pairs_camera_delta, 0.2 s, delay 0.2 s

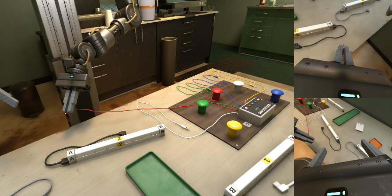R -380 23 436, 84 54 3, -8 19 -98, 110. L -265 36 594, -11 95 -28, -98 -6 19, 7. Base. Camera 407, -4 -87 -50

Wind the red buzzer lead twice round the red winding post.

R: position x=+0 y=+0 z=+0 | L: position x=+67 y=-44 z=+14 rotation rx=+0.9 ry=+0.0 rz=-0.2 grip=-7 | base forward=+0 left=+0 turn_left=+0.0
